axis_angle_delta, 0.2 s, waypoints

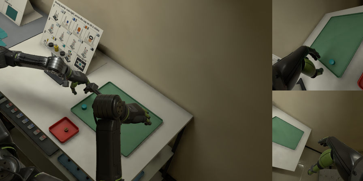R 418 -325 1227, 0 0 -100, 100 0 0, 96, tips 15 -12 123, 21 106 124, 4 106 125, -13 107 122, -28 104 102. L 523 140 907, 0 0 -100, -95 30 0, 36, tips 15 -21 124, 24 -73 126, 6 -72 125, -10 -40 66, -22 -40 59. Base. Camera 9 -709 2017, 50 46 -74, 75 -65 11

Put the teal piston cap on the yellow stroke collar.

right position: 0.0 0.0 0.0
left position: -0.2 -3.0 -3.4; rotation: -0.02 -0.03 -1.00 3.5; gripper: 3.7; thumb: 0.0 0.0 0.0; index: 0.0 -0.1 0.0; middle: 0.0 0.0 0.0; ring: 0.0 0.0 0.0; little: 0.0 0.0 0.0
base: 0.0 0.0 0.0
